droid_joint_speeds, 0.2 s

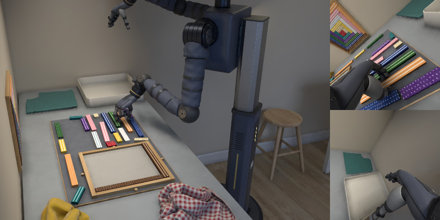R joints 95 12 -71 80 -123 95 -119, 622 4 430, 0 0 -100, 100 0 0, 96, tips 15 -12 123, 21 106 124, 4 106 125, -13 107 122, -28 104 102. L joints -4 11 -16 113 -24 -90 64, 435 256 28, 0 0 -100, -65 -76 0, 27, tips 15 -26 124, 23 -68 125, 6 -67 125, -10 -40 66, -21 -39 59. Torso joints 782. Base. Camera -517 1609 804, 43 -81 -40, -88 -47 1

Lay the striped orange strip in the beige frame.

[0.00, -0.02, -0.01, -0.03, 0.00, -0.01, -0.01, 0.00, 0.000, 0.000, 0.000, 0.000, 0.000, 0.000, 0.000, 0.000, 0.000, 0.000, 0.000, 0.000, 0.000, 0.000, 0.000, 0.00, 0.00, 0.01, -0.06, 0.01, 0.05, 0.02, 0.71, 0.000, 0.000, 0.000, 0.000, 0.000, 0.000, 0.000, 0.000, 0.000, 0.000, 0.000, 0.000, 0.000, 0.000, 0.000, 0.000, 0.000, 0.000, 0.00]
